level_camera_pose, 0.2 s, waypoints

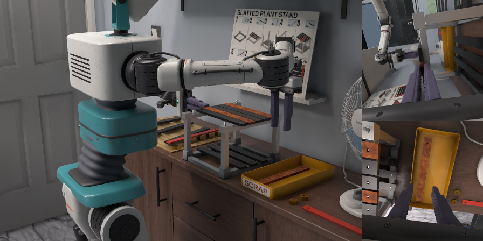R 319 451 1510, 0 100 0, 58 0 -81, 42. L 85 459 1791, 57 0 -82, 0 100 0, 8. Base. Camera 642, -1 27 96, 100 2 0
R580613628500600500558500419042 L521615698557500418500600500008 B500500500

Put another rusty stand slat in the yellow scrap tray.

R577602630499600500555500417042 L521613698557500418500600500000
